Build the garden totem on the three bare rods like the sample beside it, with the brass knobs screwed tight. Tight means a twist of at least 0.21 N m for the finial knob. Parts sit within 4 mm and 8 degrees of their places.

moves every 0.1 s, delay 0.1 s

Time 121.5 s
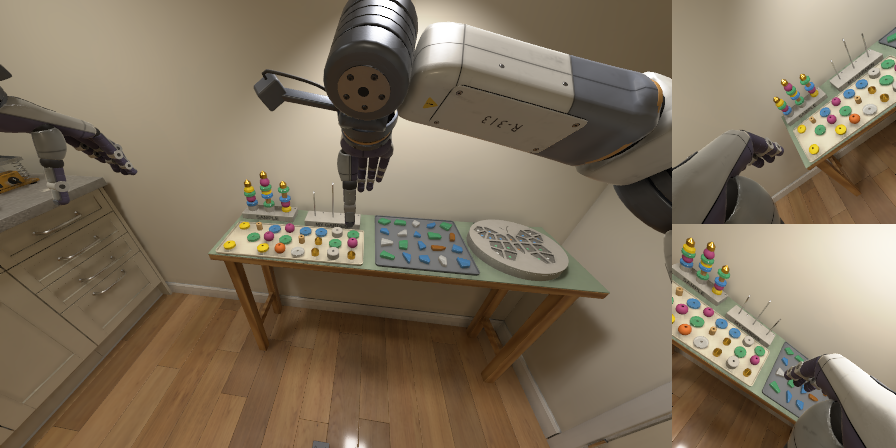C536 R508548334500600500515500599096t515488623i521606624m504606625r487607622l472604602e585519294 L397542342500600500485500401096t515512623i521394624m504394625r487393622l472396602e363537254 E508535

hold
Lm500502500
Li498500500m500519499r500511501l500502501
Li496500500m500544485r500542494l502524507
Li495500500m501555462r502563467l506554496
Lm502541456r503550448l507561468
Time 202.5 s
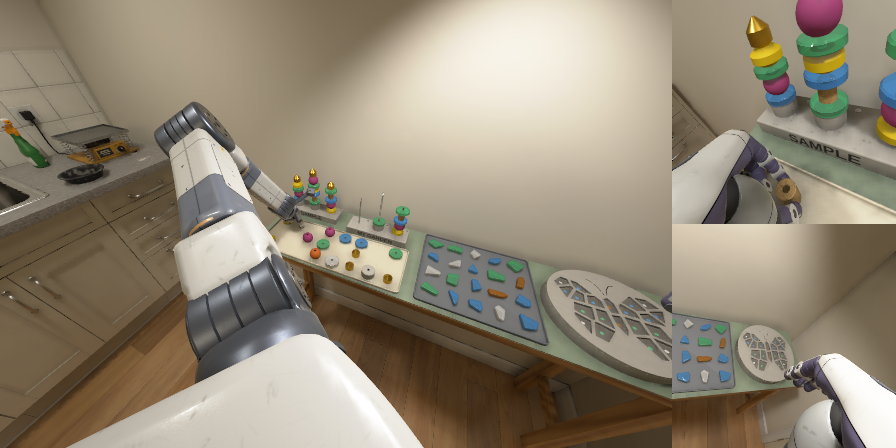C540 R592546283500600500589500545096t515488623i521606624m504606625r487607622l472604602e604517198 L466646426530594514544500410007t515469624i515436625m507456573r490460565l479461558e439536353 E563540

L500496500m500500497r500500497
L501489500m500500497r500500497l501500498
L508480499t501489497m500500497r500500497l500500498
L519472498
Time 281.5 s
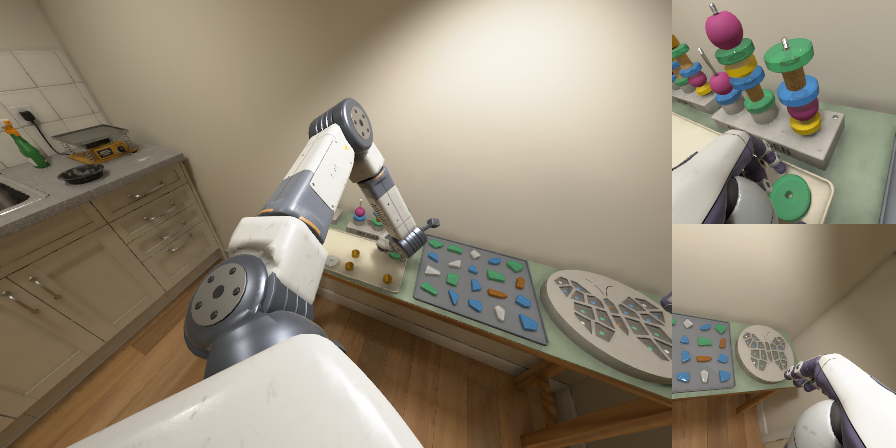C540 R592546283500600500589500545096t515488623i521606624m504606625r487607622l472604602e603517198 L555647386529595514543500410036t515489624i515418625m507457574r490460566l479461559e504536360 E563540

L499500501
hold
hold
hold
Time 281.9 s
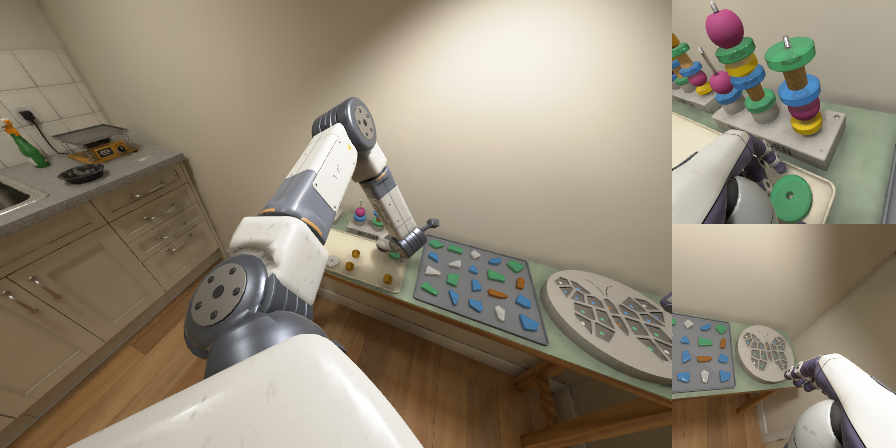C540 R592546283500600500589500545096t515488623i521606624m504606625r487607622l472604602e604517197 L555647386529595514543500410036t515489624i515418626m507457574r490460566l479461559e506535359 E563540

Lt500495500i500505500
hold
Lt500495500i500505500
Lt500496500i500505500
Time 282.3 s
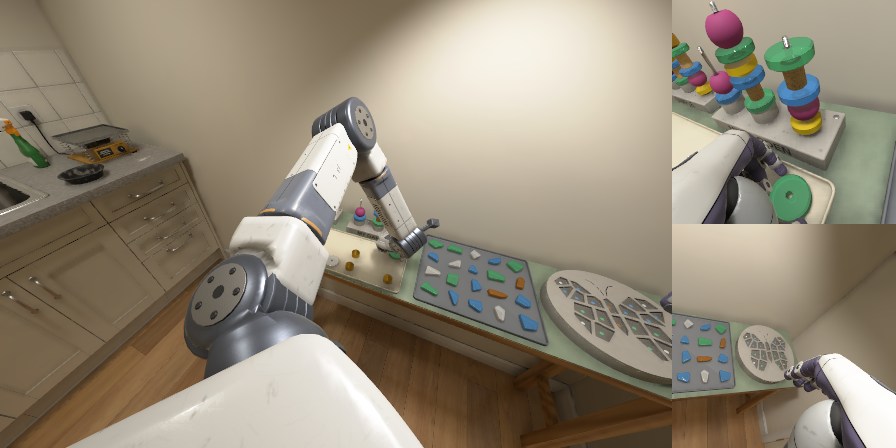C540 R592546283500600500589500545096t515488623i521606624m504606625r487607622l472604602e604517198 L555647386529595514543500410030t515485624i515422626m507457574r490460566l479461559e506535359 E563540

Lt500496500i500505500
Lt500501500i500501500
Lt500497499i501504499
Lt500492499i501508499m500500497r500500497l500500498
Li501508499
Lt501491499i501509499m500500497r500500497l501500497
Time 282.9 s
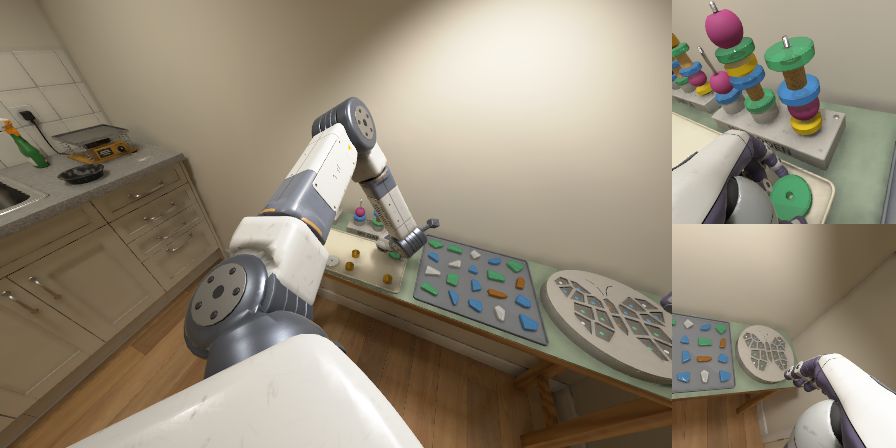C540 R592546283500600500589500545096t515488623i521606624m504606625r487607622l472604602e604517197 L555647386529595514543500410027t515483624i515426625m507456573r490459565l479461559e506535359 E563540

Lt501491499m500500497r500500497
Lm500500497l501500498
Lm500500497r500500497l500500498
hold
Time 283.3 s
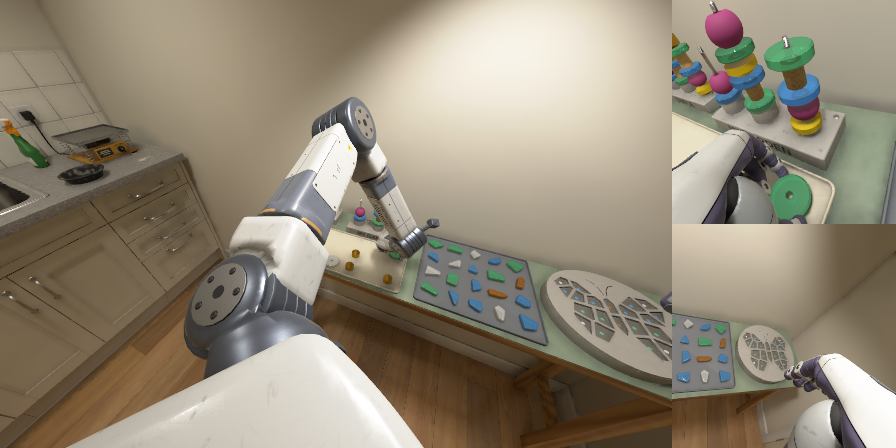C540 R592546283500600500589500545096t515488623i521606624m504606625r487607622l472604602e604517198 L555647386529595514543500410026t515482624i516426626m507456569r490460561l479461555e505535359 E563540

L500497500m500500497r500500497l500500498
L499491500e487500504
L495481504m500500497r499499498l500499498e474496506
L487471511
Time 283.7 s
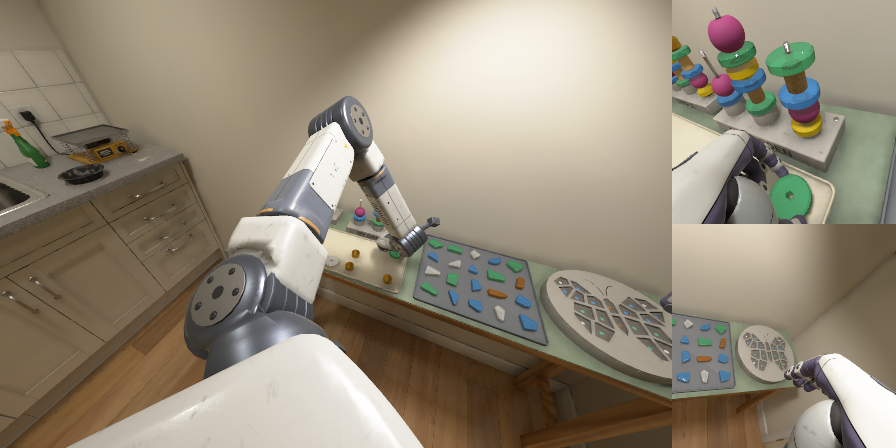C540 R592546283500600500589500545096t515488623i521606624m504606625r487607622l472604602e603517198 L554645386529595514543500410026t515483624i516426626m507456565r491460558l479460553e504535359 E563540

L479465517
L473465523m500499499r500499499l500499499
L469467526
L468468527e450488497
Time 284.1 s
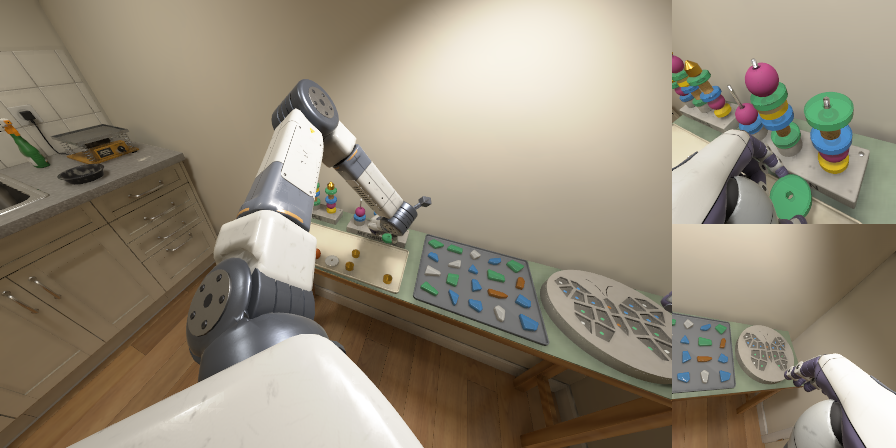C540 R592546283500600500589500545096t515488623i521606624m504606625r487607622l472604602e604517198 L546632394529595514543500410026t515483624i516426626m507456564r490459557l478459552e487529361 E563540

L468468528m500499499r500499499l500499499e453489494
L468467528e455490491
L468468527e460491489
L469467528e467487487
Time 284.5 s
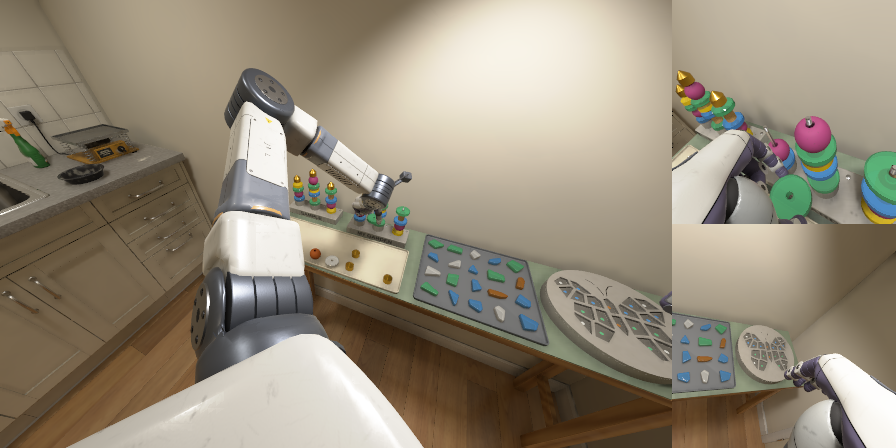C540 R592546283500600500589500545096t515488623i521606624m504606625r487607622l472604602e604517197 L533619405530595514543500410024t515480624i516428625m507455563r490458556l478458551e467525359 E563540

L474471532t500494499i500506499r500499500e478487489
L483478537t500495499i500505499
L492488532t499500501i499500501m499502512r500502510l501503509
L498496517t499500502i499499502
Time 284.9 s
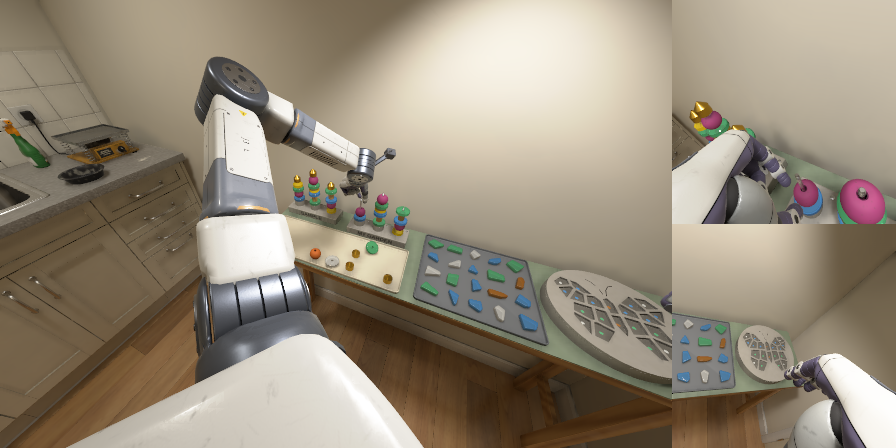C540 R592546283500600500589500545096t515488623i521606624m504606625r487607622l472604602e604517198 L524609419530595514543500410010t516471623i516438624m507455563r490457556l478458551e458521356 E563540

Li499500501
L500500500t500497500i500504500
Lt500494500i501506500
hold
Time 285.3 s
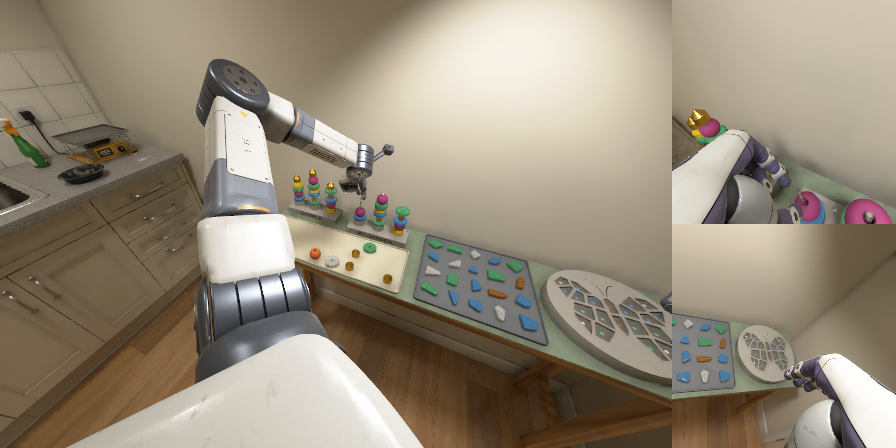C540 R592546283500600500589500545096t515488623i521606624m504606625r487607622l472604602e604517198 L524608421529595514543500410009t515471624i516438625m506457574r490459566l479461560e458522356 E563540

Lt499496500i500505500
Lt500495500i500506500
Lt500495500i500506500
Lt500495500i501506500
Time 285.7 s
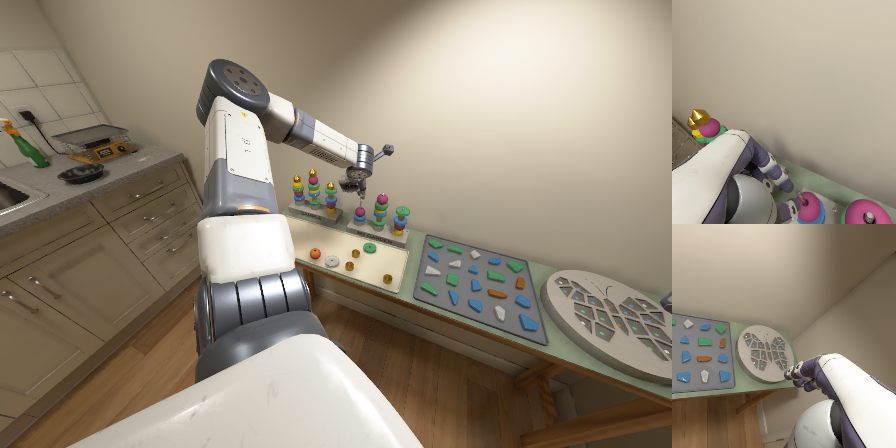C540 R592546283500600500589500545096t515488623i521606624m504606625r487607622l472604602e603517197 L524608421529595514543500410000t515465624i516445626m506457574r490459566l479461560e458522356 E563540

L499500498t500507500i499494500
L495501491t500521500i499475500
L493504482t500527500i498468500
L496515471500501500500i499474498
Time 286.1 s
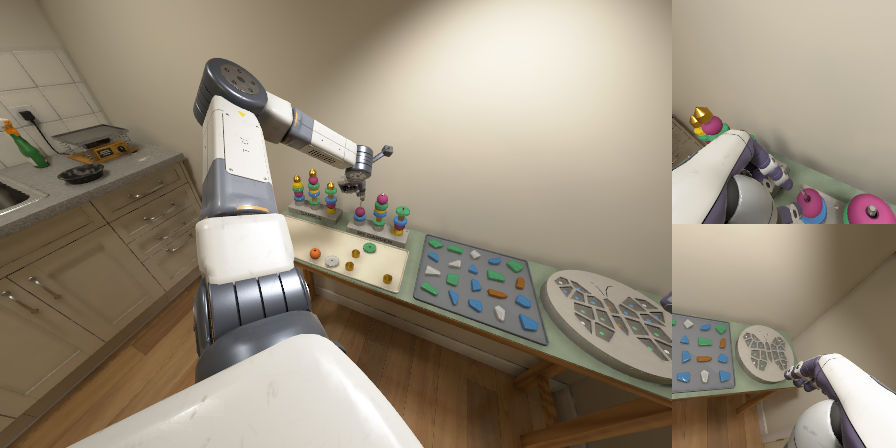C540 R592546283500600500589500545096t515488623i521606624m504606625r487607622l472604602e603517197 L523609419529595514543500410015t515475625i515434628m506457574r490459566l479461560e457521355 E563540

L503527464500503500500i500489498
L512538464500504500500e503522510
L519544466499504500500e508533515
L521546469499504500500e512537516
